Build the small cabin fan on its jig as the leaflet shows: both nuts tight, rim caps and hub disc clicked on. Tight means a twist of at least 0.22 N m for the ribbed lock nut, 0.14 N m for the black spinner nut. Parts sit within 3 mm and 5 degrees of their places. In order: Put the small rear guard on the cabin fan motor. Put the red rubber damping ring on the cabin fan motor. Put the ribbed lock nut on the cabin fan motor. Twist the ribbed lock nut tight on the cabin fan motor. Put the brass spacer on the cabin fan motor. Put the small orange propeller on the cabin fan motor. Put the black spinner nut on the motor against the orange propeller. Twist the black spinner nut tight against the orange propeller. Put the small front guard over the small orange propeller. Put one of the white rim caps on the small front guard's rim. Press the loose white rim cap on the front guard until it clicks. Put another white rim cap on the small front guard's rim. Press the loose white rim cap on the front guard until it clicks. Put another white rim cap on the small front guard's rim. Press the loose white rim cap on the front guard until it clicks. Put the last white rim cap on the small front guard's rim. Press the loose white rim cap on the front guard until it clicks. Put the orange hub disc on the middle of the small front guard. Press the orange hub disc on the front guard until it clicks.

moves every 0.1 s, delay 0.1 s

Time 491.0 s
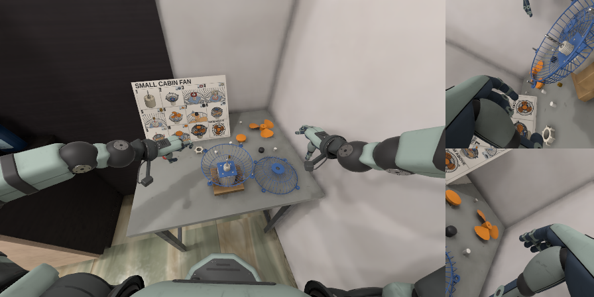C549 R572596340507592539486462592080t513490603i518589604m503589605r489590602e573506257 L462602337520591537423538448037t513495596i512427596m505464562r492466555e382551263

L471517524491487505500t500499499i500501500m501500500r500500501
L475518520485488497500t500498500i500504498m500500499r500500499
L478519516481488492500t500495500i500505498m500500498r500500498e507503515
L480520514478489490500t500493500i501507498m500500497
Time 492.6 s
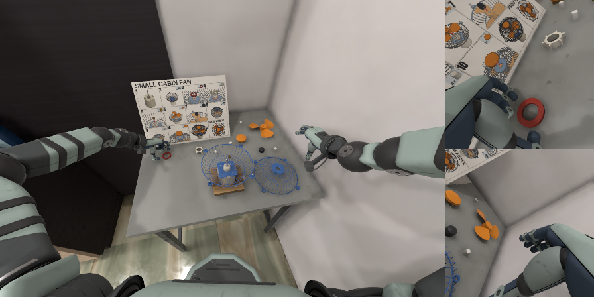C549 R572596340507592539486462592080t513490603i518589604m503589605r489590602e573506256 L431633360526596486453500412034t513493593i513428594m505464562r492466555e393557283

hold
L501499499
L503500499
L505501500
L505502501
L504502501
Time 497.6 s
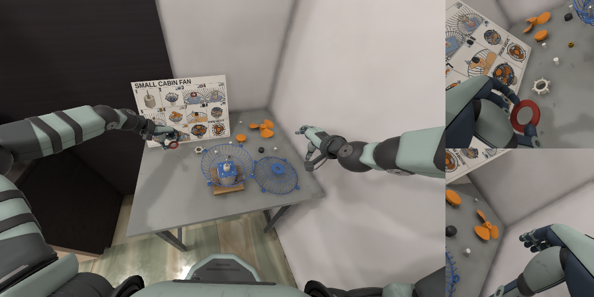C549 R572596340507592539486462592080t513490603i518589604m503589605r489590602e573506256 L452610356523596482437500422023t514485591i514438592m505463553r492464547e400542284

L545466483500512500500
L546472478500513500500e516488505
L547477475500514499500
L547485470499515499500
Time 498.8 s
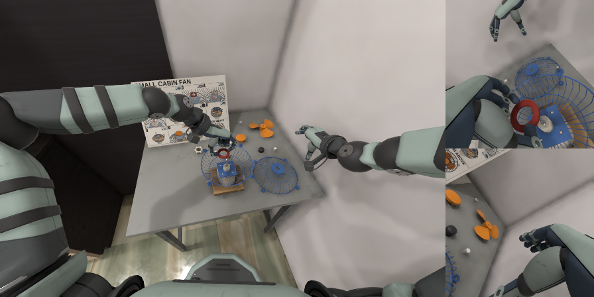C549 R572596340507592539486462592080t513490603i518589604m503589605r489590602e572506257 L501594329512596473409500459023t514485591i514438592m505463553r492464547e418532290

hold
hold
hold
hold
L500500499
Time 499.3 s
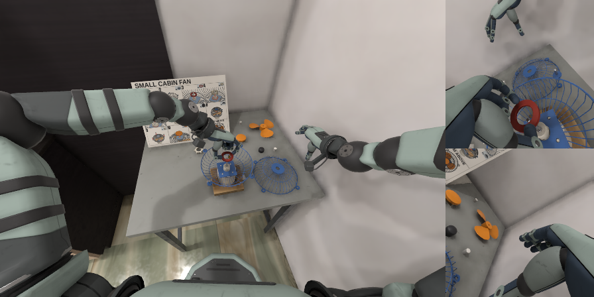C549 R572596340507592539486462592080t513490603i518589604m503589605r489590602e572506256 L503596328512596473409500459023t514485591i514438592m505463553r492464547e419532291

L499500499
hold
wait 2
L499508499
L499516499
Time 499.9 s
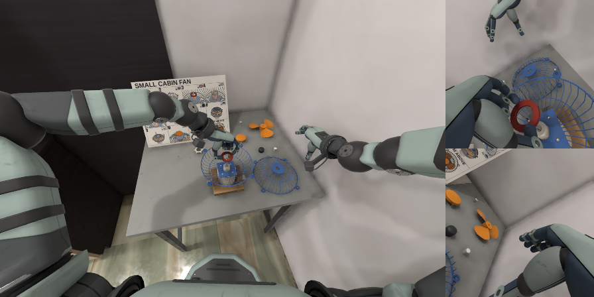C549 R572596340507592539486462592080t513490603i518589604m503590605r489590602e572506256 L503596328512596474409500459023t514485591i514438592m505463553r492464547e419532291

L499520499
L500520499
L500518499
L499514498
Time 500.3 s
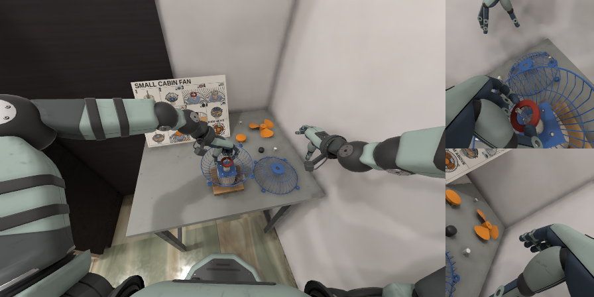C549 R572596340507592539486462592080t513490603i518589604m503589605r489590602e572506256 L503605328512596473409500459023t514485591i514438592m505463553r492464547e419535293

L499508499
hold
hold
L500499499
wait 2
L500500500
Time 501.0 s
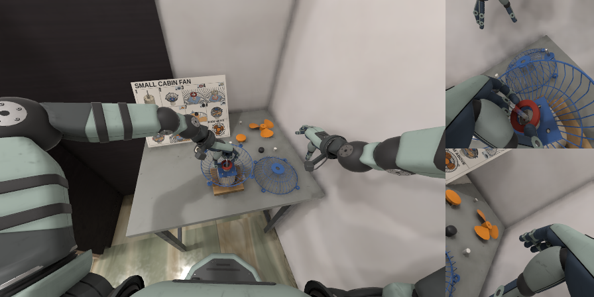C549 R572596340507592539486462592080t513490603i518589604m503589605r489590602e572506256 L503608328512596473409500459023t514485591i514438592m505463553r492464547e420537294

hold
hold
L499499499
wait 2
L500500499
L500502499
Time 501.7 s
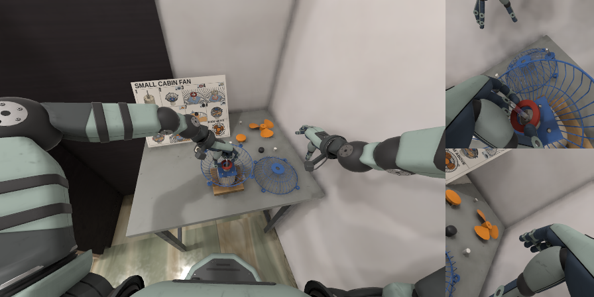C549 R572596340507592539486462592080t513490603i518589604m503589605r489590602e572506256 L503608328512596473409500459023t514485591i514438592m505463553r492464547e420537294

L500504499
L499504499
L499504499e500507504
L499505499
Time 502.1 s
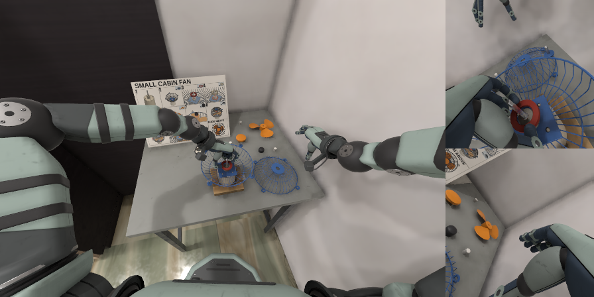C549 R572596340507592539486462592080t513490603i518589604m503590605r489590602e572506256 L503609328512596473409500459023t514485591i514438592m505463553r492464547e420538295

L500505499t499489497
L500499499
hold
hold
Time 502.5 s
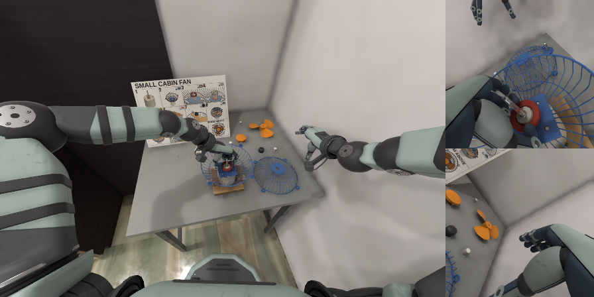C549 R572596340507592539486462592080t513490603i518589604m503589605r489590602e572506257 L503611328512596473409500459022t513485591i514437592m505463553r492464547e420539296

L499500498
hold
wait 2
L499501499
L499503499
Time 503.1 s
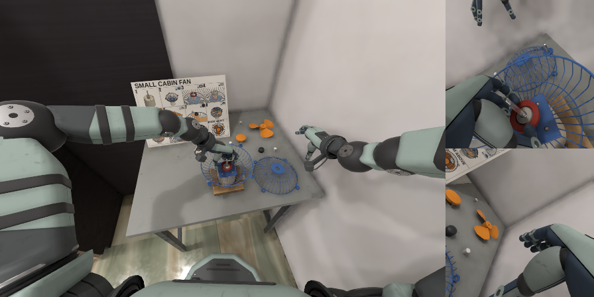C549 R572596340507592539486462592080t513490603i518589604m503589605r489590602e572506256 L503611328512596473409500459022t513485591i514437592m505463553r492464547e419539295

L499505498
L499506498
L499506498
L499506498
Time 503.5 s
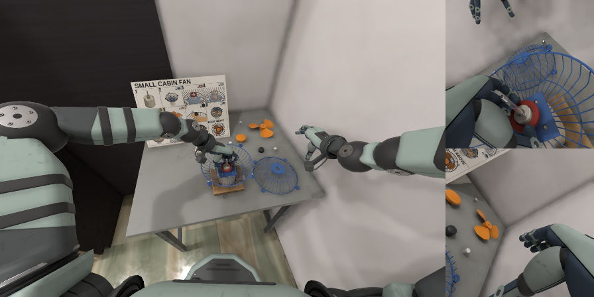C549 R572596340507592539486462592080t513490603i518589604m503589605r489590602e572506256 L503612328512596474409500459022t512485591i514437592m505463553r492464547e419540296

L499506498
L499506498
L499505498
hold
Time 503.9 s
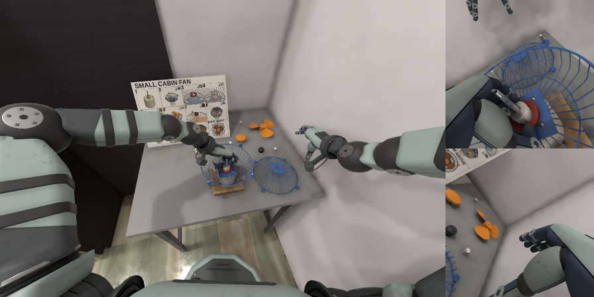C549 R572596340507592539486462592080t513490603i518589604m503590605r489590602e572506256 L503615328512596474409500459022t512485591i514437592m505463553r492464547e420541297

hold
L500499499
hold
hold
hold
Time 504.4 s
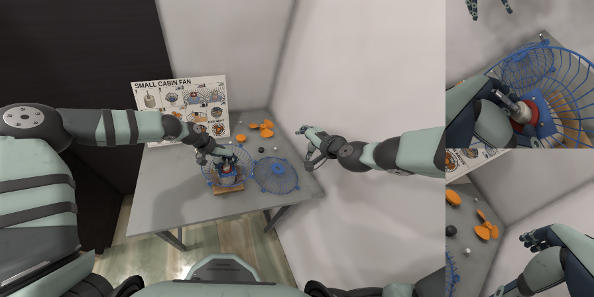C549 R572596340507592539486462592080t513490603i518589604m503589605r489590602e572506256 L503615328512596473409500459022t512485591i514437592m505463553r492464547e420541297

Lt501490497
L499500499t501494499i501507499
Lt500499500i500501500
Lt500501500i500499500
hold
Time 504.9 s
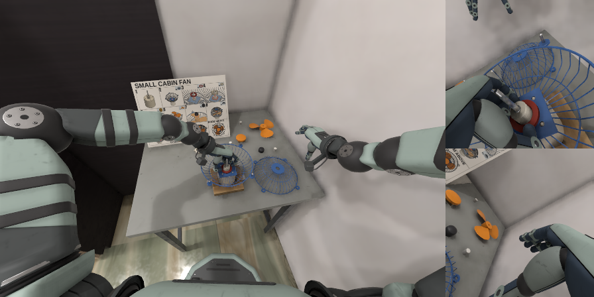C549 R572596340507592539486462592080t513490603i518589604m503589605r489590602e572506256 L503615328512596473409500459022t513485591i514437592m505463553r492464547e420541297

Lt500502500i500498500
Lt499502500
Lt498503500i499497500
L500499499t499502500i499497500m500501503r500501503
Lt500501500m500500505r500501504
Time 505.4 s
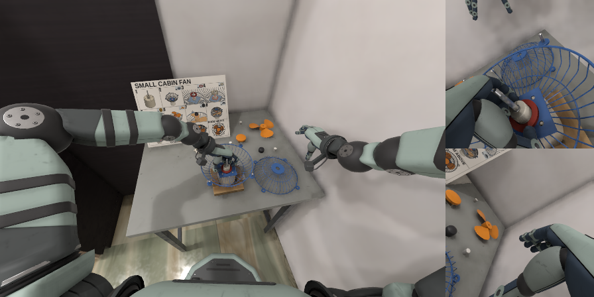C549 R572596340507592539486462592080t513490603i518589604m503589605r489590602e572506256 L503615328512596473409500459027t511488591i513434592m505463553r492464547e420541297

Lt502501500m500500506r500501504
L500496499t501503500i500498499m500500505r500501505
L500489499t501504502i500497501m500500504r500501504
L500482499t500503501m500500503r500501504
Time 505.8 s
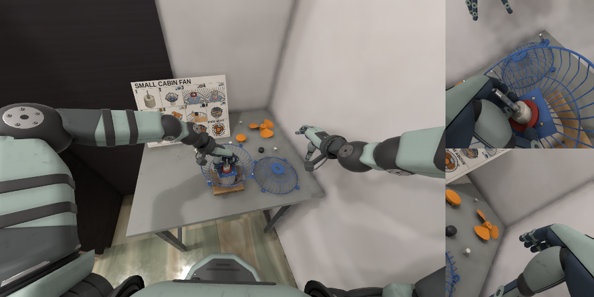C549 R572596340507592539486462592080t513490603i518589604m503589605r489590602e572506256 L503614328512596473409500459029t513489591i513432592m505463559r492465552e420541297

L500475499m500500502
L499471499
L499470500
L500470500
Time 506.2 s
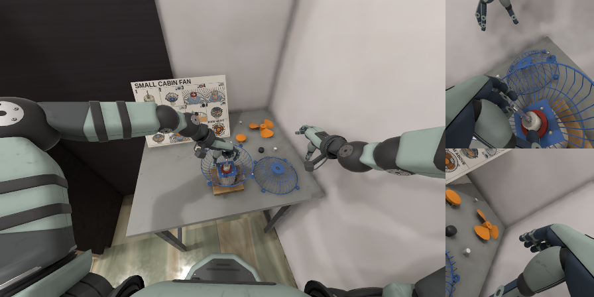C549 R572596340507592539486462592080t513490603i518589604m503589605r489590602e572506256 L503605328512596474409500459033t513492592i513429593m505463562r492466555e419536294

L500471499
L500477499
L500488499
L500496499
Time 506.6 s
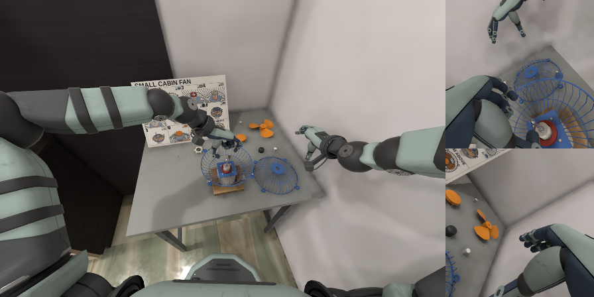C549 R572596340507592539486462592080t513490603i518589604m503589605r489590602e572506257 L503593328512596474409500459033t513492592i513429593m505463562r492466556e419531290

hold
hold
Lt500500501i499499501
Lt501502505i499496506
Lt502508510i499489510
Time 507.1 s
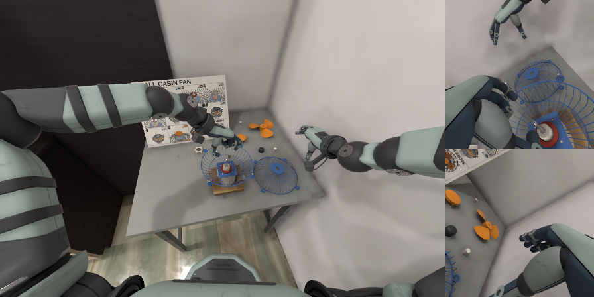C549 R572596340507592539486462592080t513490603i518589604m503589605r489590602e572506257 L503593328512596473409500459034t513492592i512429594m505463562r492466556e419531290

Lt500514511i500486510
Lt501515507i501490506
hold
Lt499504500i501498500
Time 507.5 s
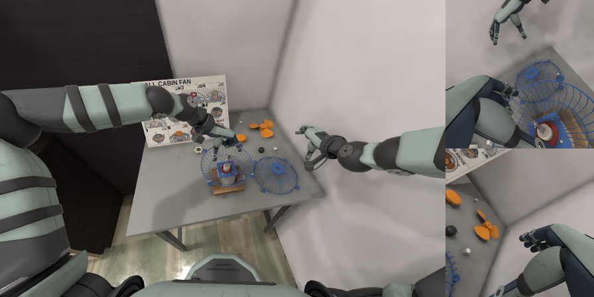C549 R572596340507592539486462592080t513490603i518589604m503589605r489590602e572506256 L503593328512596473409500459057t514509604i512413605m505463562r492466556e419531290

Lt499502499
Li500498499
L496498503504499500500t499496501i500503501
L489496513511497500500t500492502i500507501
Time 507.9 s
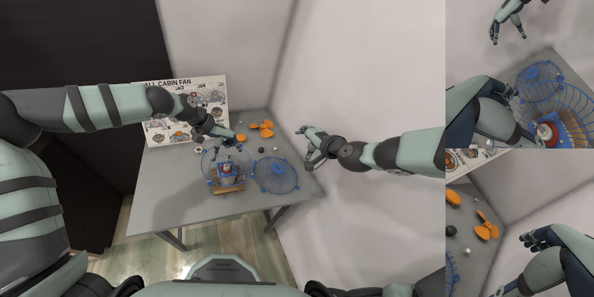C549 R572596340507592539486462592080t513490603i518589604m503590605r489590602e572506256 L503593328512596474409500459059t513511603i513413605m505463562r492466556e419531290

L482493521519496499500t500489501i500509500
L476492527524494499500t500490501i500510500
L474493529527493499500t500492499i500509499e480502488
L475497530527493500500t500493499i500504500e479506491
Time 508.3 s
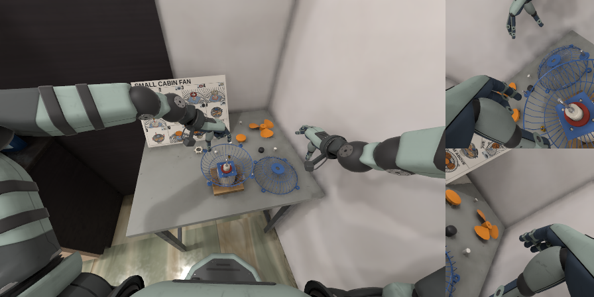C549 R572596340507592539486462592080t513490603i518589604m503589605r489590602e572506257 L495590339514599503412514454041t513498605i513425605m505463562r492466556e414529285

L475503530523494500500t500502500i500501500
L476510532514494499500t500496500i500507500r500500499
L477518532500495498500t500501500i500502500r500499500
L479526532485497498500t500498500r500499500
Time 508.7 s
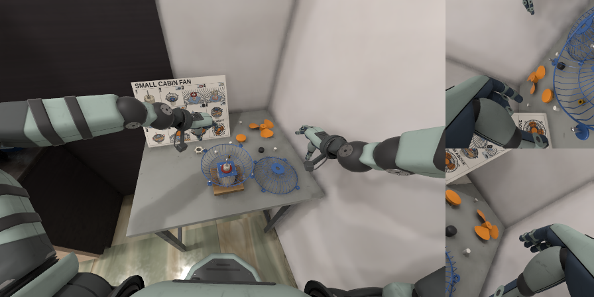C549 R572596340507592539486462592080t513490603i518589604m503589605r489590602e573506257 L485593354514594530417527452035t513495605i513431605m505463562r492466555e407533284

L482533530476498498500t500497500r500500501
L484537526473498498500t500495500i500505500r500500499
L485539523473498497500t500501500i499500500r500501500
L484540520474498497500t500500499i500499500
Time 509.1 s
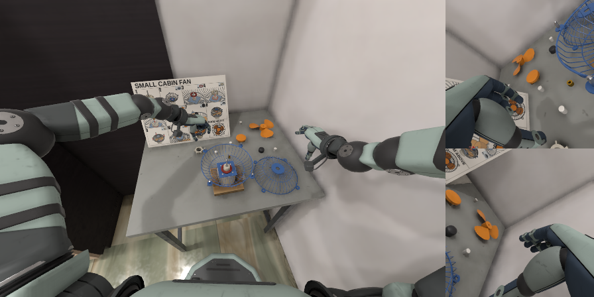C549 R572596340507592539486462592080t513490603i518589604m503589605r489590602e572506256 L477607365516599496419511443031t513492605i513432605m505463562r492466555e413542293

L483539515480499498500
L484535508490499499500t500499500
L486529503
L487522498500500500500
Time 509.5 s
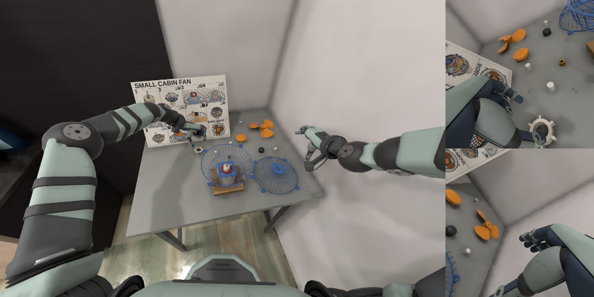C549 R572596340507592539486462592080t513490603i518589604m503590605r489590602e572506256 L470623370519594473420500440033t513492604i513430605m505463562r492467556e422556303

L491515497
L496507498
hold
hold
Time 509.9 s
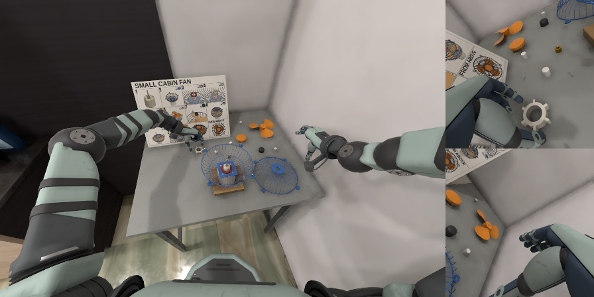C549 R572596340507592539486462592080t513490603i518589604m503589605r489590602e573506256 L467629370519594473420500440033t513492605i513430605m505463562r492467556e421560303

hold
hold
hold
L500498499
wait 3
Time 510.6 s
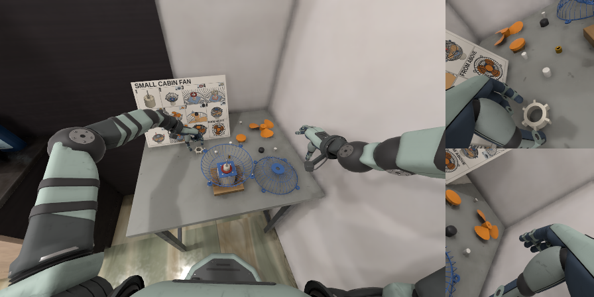C549 R572596340507592539486462592080t513490603i518589604m503589605r489590602e572506256 L467628370519594473420499440033t513492605i513430605m505463562r492467556e420560303

L501500498
L503501498
L504501498
L505502497
L504503497
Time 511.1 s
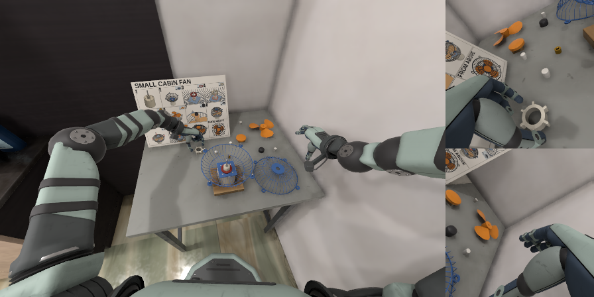C549 R572596340507592539486462592080t513490603i518589604m503589605r489590602e572506256 L469629369519594473420499440033t513492605i513430605m505463562r492467556e421560304

L503504498
L502504498
L501504499
L500504499
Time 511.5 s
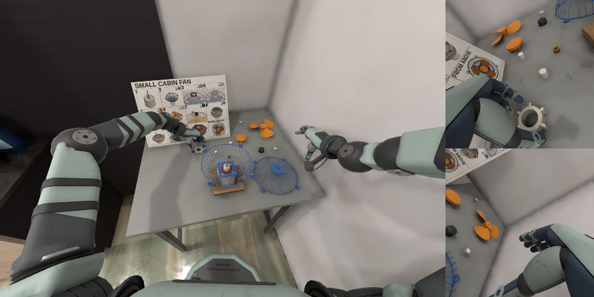C549 R572596340507592539486462592080t513490603i518589604m503589605r489590602e572506256 L470631369519594473420499440033t513492605i513430605m505463562r492467556e421561304

L500505499
L500505498
L500505498
L500504499
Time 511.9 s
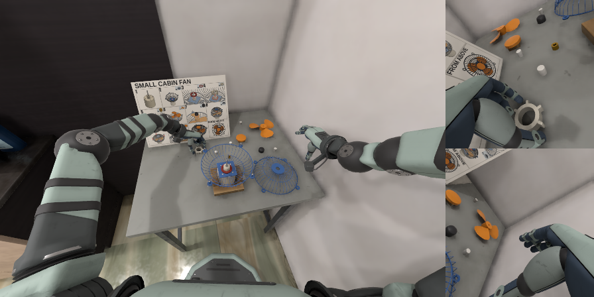C549 R572596340507592539486462592080t513490603i518589604m503590605r489590602e572506256 L470633369519594473420499440033t513492605i513430605m505463562r492467556e421562304

L500504499
L500499499
hold
hold
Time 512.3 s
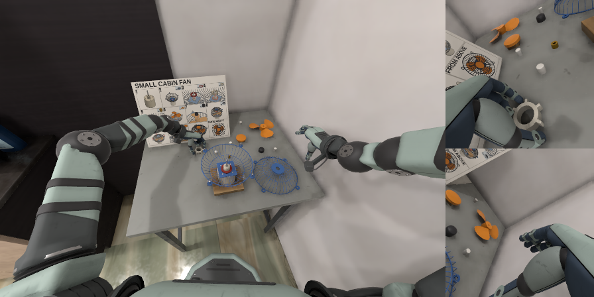C549 R572596340507592539486462592080t513490603i518589604m503589605r489590602e572506256 L470634369519594473420500440033t513492605i513430605m505463562r492467556e422563305

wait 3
Li500501500
Lt500497500i500504500
Lt500496500i500505500
Lt500496500i500505500
Lt500496500i500505500
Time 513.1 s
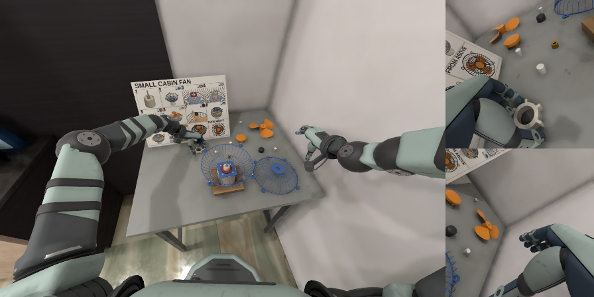C549 R572596340507592539486462592080t513490603i518589604m503589605r489590602e572506256 L470634369519594473420499440029t513490605i513433605m505463562r492467556e422563304

Lt500496500i500505500
Lt500496500i500505500
Lt500496500i500505500
Lt500495500i500505500
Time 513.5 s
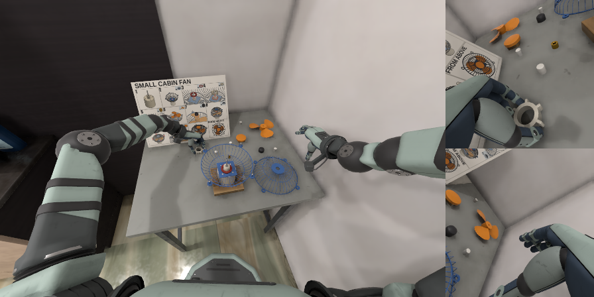C549 R572596340507592539486462592080t513490603i518589604m503590605r489590602e572506256 L470634369519594473420500440021t513485605i513439606m505463562r492467556e421563304

Lt500498500i500502500
Lt500493498i501507498m500500499r500499499
Lt500488497i501513497m500500497r500500497
Lt501484496i502515496
Lm500500497r500500498
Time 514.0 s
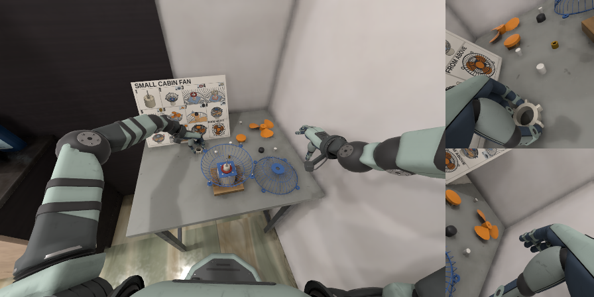C549 R572596340507592539486462592080t513490603i518589604m503589605r489590602e572506256 L470634369519594473420499440018t513483604i513441605m505463560r492466553e422563304

Lt501484497i502516496m500500497r500500498
Lt501484497r500500498
Li501517495m500500497r500500498
Lt502483496i502517495r500500498
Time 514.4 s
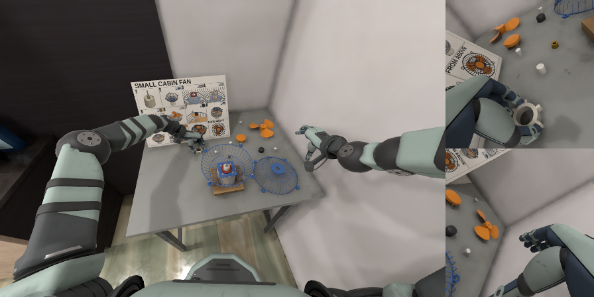C549 R572596340507592539486462592080t513490603i518589604m503589605r489590602e572506256 L470634369519594473420499440018t513483604i513441605m505463557r492466551e422563304

Lm500500498r500500498
Lm500500498r500500498
hold
hold
L500490499501499500500t501483496m500499499r500499499
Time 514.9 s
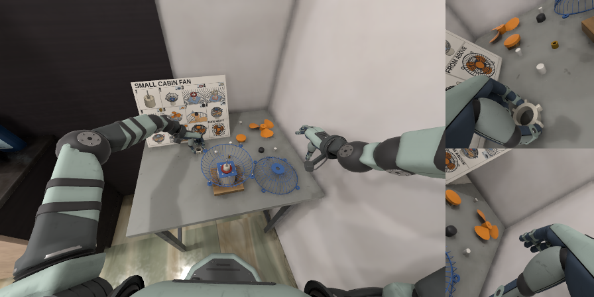C549 R572596340507592539486462592080t513490603i518589604m503590605r489590602e572506256 L470634369519594473420499440018t513483604i513441605m505463554r492466549e422563304

L501480498
L508469496501496500500
L516463494500492500500
L525460491500488500500r500499499
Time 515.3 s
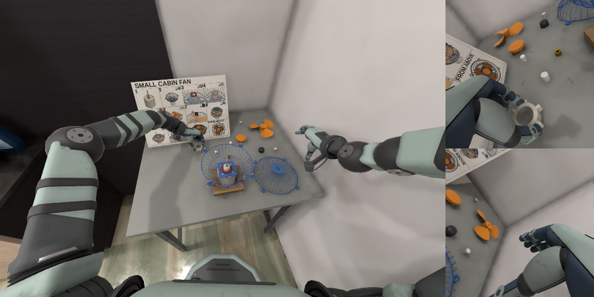C549 R572596340507592539486462592080t513490603i518589604m503589605r489590602e573506256 L471627369520595475422500438018t513483604i513441605m505462553r492465548e420557303

L532462489500485500500
L536462487500483500500
L535462484500483500500
L532463477501483500500
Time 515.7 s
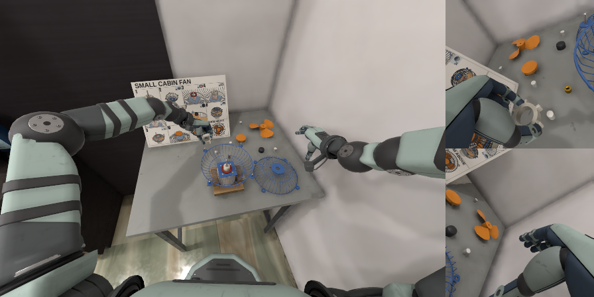C549 R572596340507592539486462592080t513490603i518589604m503589605r489590602e572506256 L484611365525595479436500423018t513483604i513441605m505462553r492464547e420545299

L527465470501482499500
L519469462500480499500e498476484
L513474456500479499500
L509479454500480500500
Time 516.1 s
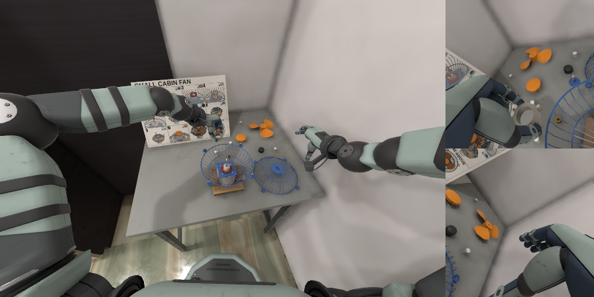C549 R572596340507592539486462592080t513490603i518589604m503589605r489590602e572506256 L496596353529595487459500409018t513483604i513441605m505462553r492464547e420534292

L507485456500482500500
L508493462499487500500
L509501468499493500500
L509506477
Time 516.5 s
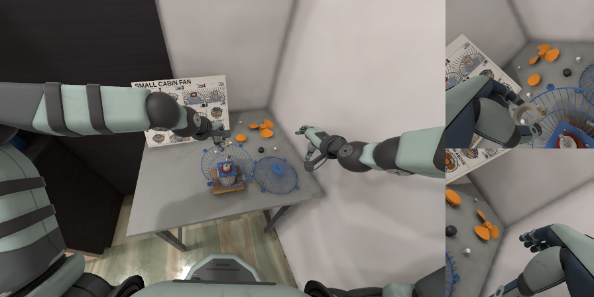C549 R572596340507592539486462592080t513490603i518589604m503589605r489590602e572506257 L499590336532595496484501401018t513483604i513441605m505462553r492464547e422524285

L508508485
L505505492
hold
hold
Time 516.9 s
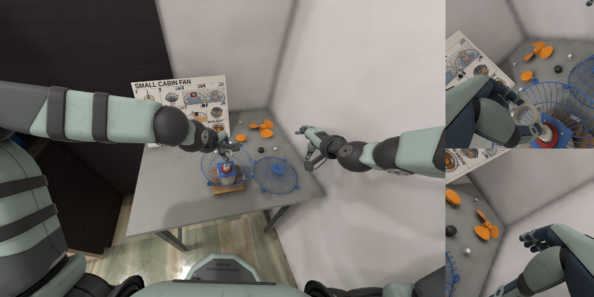C549 R572596340507592539486462592080t513490603i518589604m503590605r489590602e572506257 L503593329531595496486500401018t513483604i513441605m505462553r492464547e425522284

hold
L500506498
L501513497
L500517497
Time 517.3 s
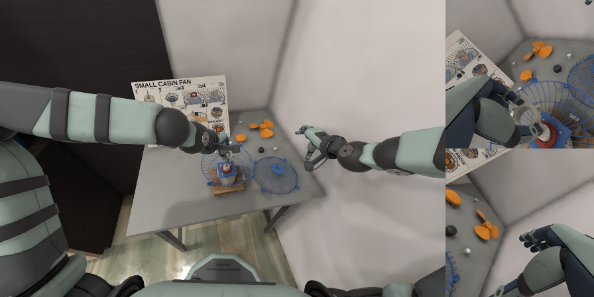C549 R572596340507592539486462592080t513490603i518589604m503589605r489590602e572506257 L503595329532595496486500401018t513483604i513441605m505462553r492464547e426522285

L500517498
L499517499
L499516499e503510510
L499514499e502510509
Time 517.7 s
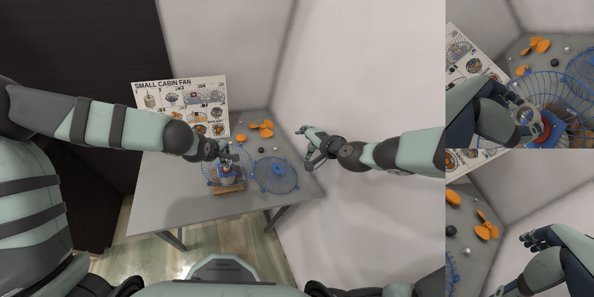C549 R572596340507592539486462592080t513490603i518589604m503589605r489590602e572506257 L503602328531595496486500401018t513483604i513441605m505462553r492464547e427525288

L500511498e502508507
L500506498
L499501499501499500500
L499499499
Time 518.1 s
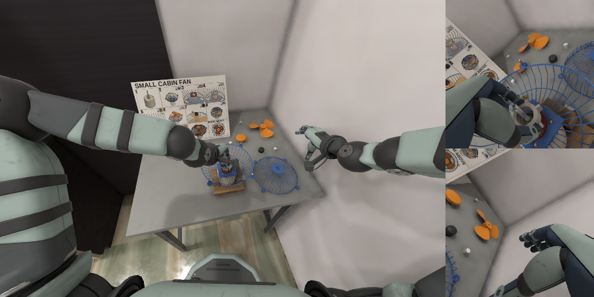C549 R572596340507592539487462592080t513490603i518589604m503590605r489590602e572506257 L503606328531595496486500401018t513483604i513441605m505462553r492464547e428528291

L500499499500500500500
L500500499
hold
hold
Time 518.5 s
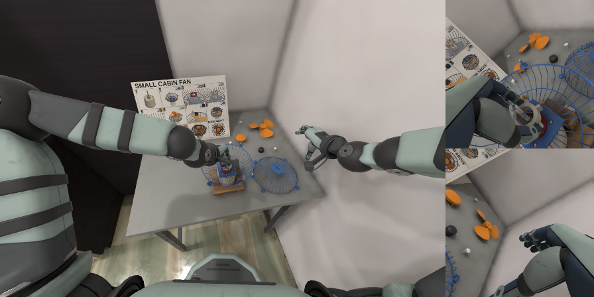C549 R572596340507592539486462592080t513490603i518589604m503589605r489590602e572506257 L503606328531595496486500401018t513483604i513441605m505462553r492464547e428527291

Lt503483496r500499500
hold
L500501500
L500503501
L500504500
